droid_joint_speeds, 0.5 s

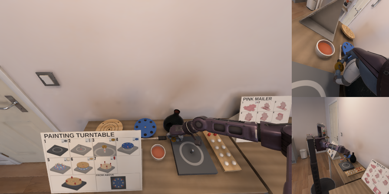R joints 85 60 -116 105 107 -29 -44, 437 -175 83, 0 0 -100, 33 95 0, 13, tips 15 21 91, 14 55 92, 5 38 52, -8 35 48, -18 34 44. Torso joints 729. Base. Camera 137 -6 643, 78 -2 -62, -3 -100 0

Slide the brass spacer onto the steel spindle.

[-0.31, 0.36, 0.25, -0.23, 0.47, -0.50, -1.18, 1.00, 0.000, 0.000, 0.000, 0.000, 0.000, 0.000, 0.000, 0.000, 0.000, 0.000, 0.000, 0.000, 0.000, 0.000, 0.000, 0.000, 0.000, 0.000, 0.000]
